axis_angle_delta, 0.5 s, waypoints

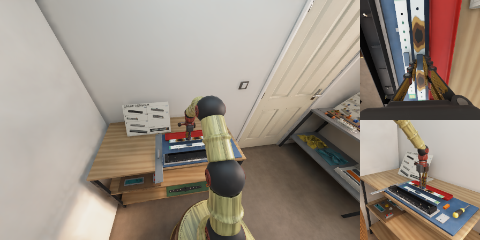R 655 -168 75, -1 0 -100, 97 -25 -1, 17. Camera 57 158 901, 68 -28 -67, -38 -93 0

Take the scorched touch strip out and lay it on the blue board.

position: 0.1 0.0 -1.2; rotation: -0.33 0.81 0.48 0.1; gripper: 0.0
